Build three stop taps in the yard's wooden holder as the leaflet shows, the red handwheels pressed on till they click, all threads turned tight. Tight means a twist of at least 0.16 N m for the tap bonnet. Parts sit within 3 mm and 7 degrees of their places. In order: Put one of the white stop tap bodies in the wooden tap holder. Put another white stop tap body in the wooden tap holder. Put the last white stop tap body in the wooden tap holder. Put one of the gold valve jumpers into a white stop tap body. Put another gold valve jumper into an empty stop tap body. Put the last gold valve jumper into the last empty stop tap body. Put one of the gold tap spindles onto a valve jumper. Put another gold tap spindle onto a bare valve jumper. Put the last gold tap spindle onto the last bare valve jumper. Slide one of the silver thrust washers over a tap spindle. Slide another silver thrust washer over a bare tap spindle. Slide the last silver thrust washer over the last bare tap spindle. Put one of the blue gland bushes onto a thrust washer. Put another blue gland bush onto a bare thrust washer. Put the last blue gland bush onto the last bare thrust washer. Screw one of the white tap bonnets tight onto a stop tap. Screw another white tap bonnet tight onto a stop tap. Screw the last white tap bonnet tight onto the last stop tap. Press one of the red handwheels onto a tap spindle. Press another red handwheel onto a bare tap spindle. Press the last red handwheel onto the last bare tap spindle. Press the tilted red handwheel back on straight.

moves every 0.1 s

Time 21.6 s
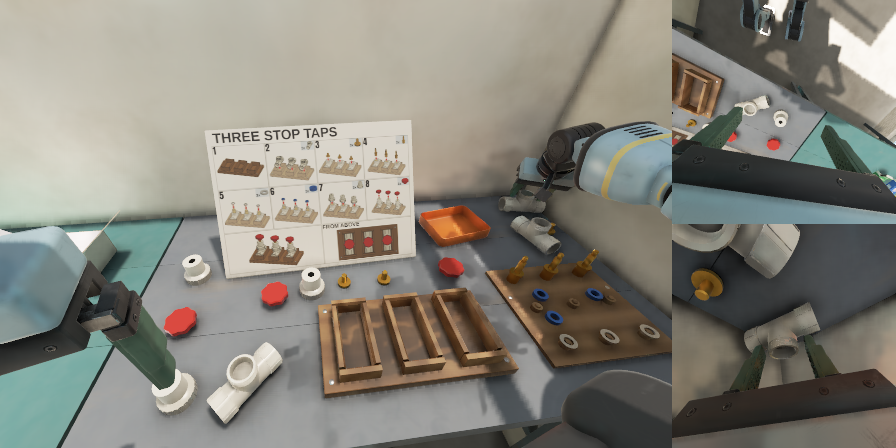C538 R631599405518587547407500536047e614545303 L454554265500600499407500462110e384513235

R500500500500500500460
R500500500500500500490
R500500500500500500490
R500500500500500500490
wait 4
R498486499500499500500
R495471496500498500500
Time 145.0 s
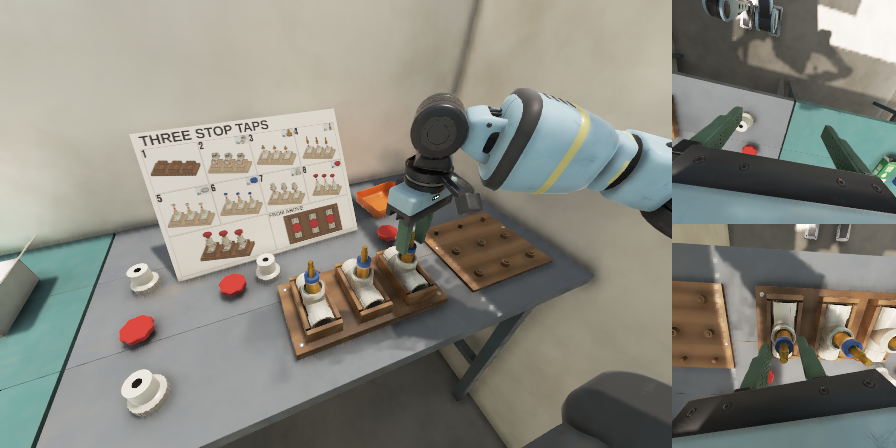C538 R534583340500600499421499439037e604538310 L419565252500600499407500462110e365530200

R498462500e494482501
R493460500500499500516e489481503
R479469501500496500500
R464482502500493499500
R454501503500491499500
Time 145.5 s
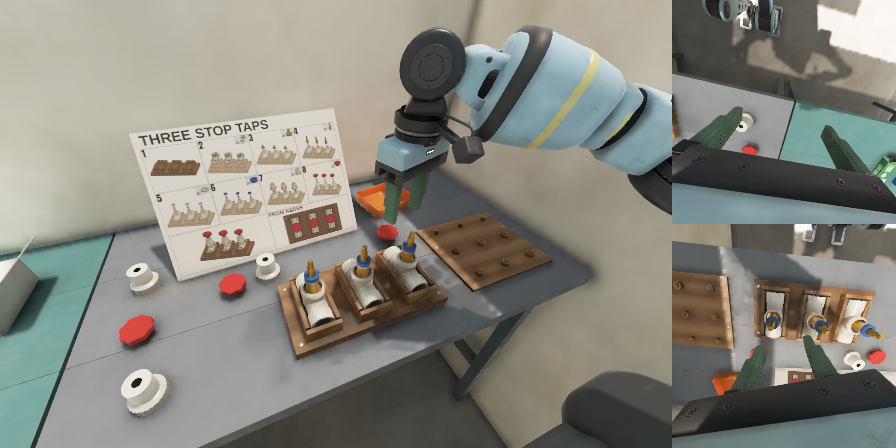C538 R526566340500600499424499435053e594530313 L419565252500600499407500462110e365530200

R450517503501490500500
R450524503501489501500
R451524503500489500500e456506510
R450524503500490500500e455506507
R449524503501490501500e453508505
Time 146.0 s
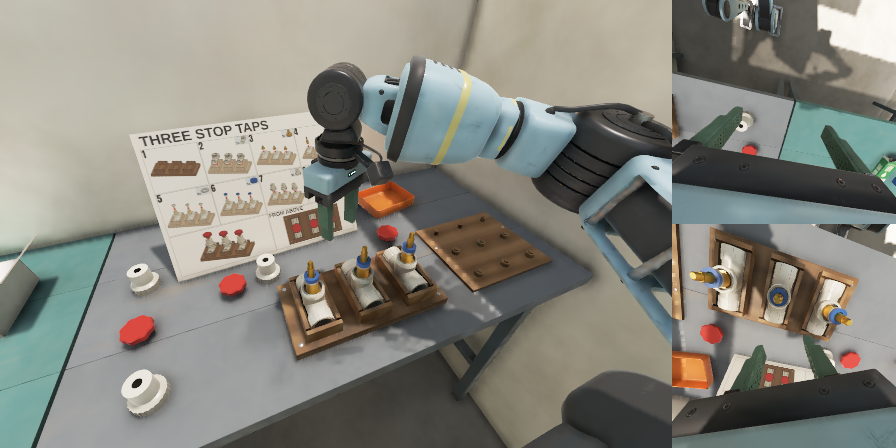C538 R499577342500600499438500421053e570533319 L419566252500600499407500462110e365530200

R450524503501490501500e454510502
R450523503501490501500e452511499
R450524503500490500500e449512495
R452523503500490500500e451511491
R460519502501492501500
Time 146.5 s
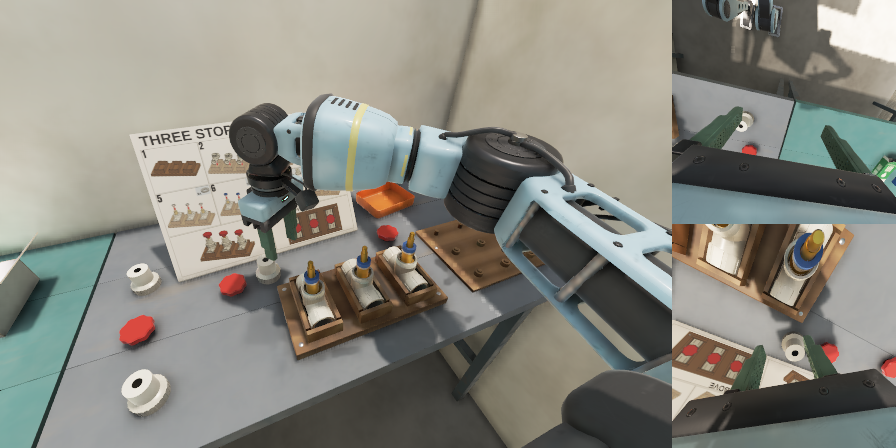C538 R472590344500600499454499411053e543539318 L419566252500600499407500462110e365530200

R471514502501494501500
R485508502
hold
hold
R500500500
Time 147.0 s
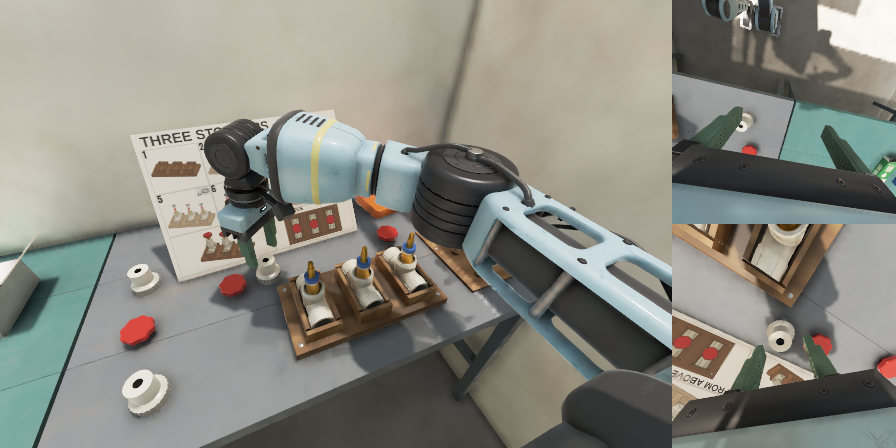C538 R464594344500600500459499409053e535541315 L419566252500600499407500462110e365530200

R499501501
R500509503
R501517506
R501522505501499499500
R500522502
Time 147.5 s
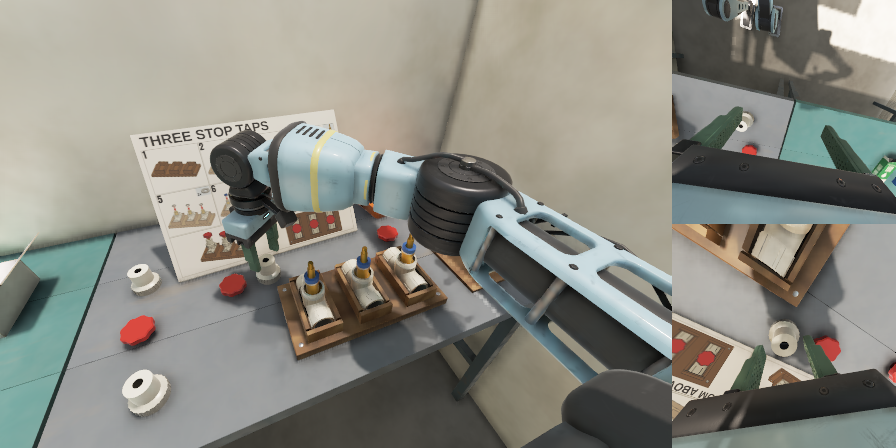C538 R464600346500600500459500409053e534545315 L419566252500600499407500462110e365530200

R500517500500500500500
R500511500
hold
R500501500
R500500500500500500460
